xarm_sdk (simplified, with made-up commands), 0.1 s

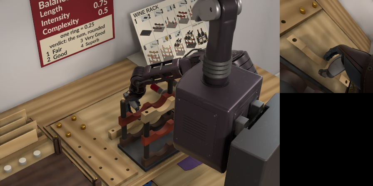R 519 -267 55, -40 9 -91, 89 -19 -41, 37, tips 13 15 104, 20 64 105, 6 65 106, -8 34 56, -18 33 49. Base. Camera -342 778 1209, 50 -62 -61, -78 -62 -1
arm.set_servo_cartesian([519.2, -267.2, 55.3, -156.0, -0.1, 77.7])
arm.set_gripper_position(391)
arm.move_thumb(12.5, 14.7, 104.2)
arm.move_index(20.1, 64.1, 105.3)
arm.move_middle(5.6, 64.7, 105.5)
arm.move_ring(-8.3, 33.9, 55.6)
arm.move_little(-18.1, 33.2, 49.4)
base.move(0.0, 0.0, 0.0)

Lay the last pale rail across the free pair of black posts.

arm.set_servo_cartesian([519.4, -267.6, 44.0, -156.0, 0.0, 77.7])
arm.set_gripper_position(378)
arm.move_thumb(12.6, 17.1, 104.2)
arm.move_index(20.1, 61.6, 105.3)
arm.move_middle(5.6, 61.7, 105.5)
arm.move_little(-17.9, 33.2, 49.4)
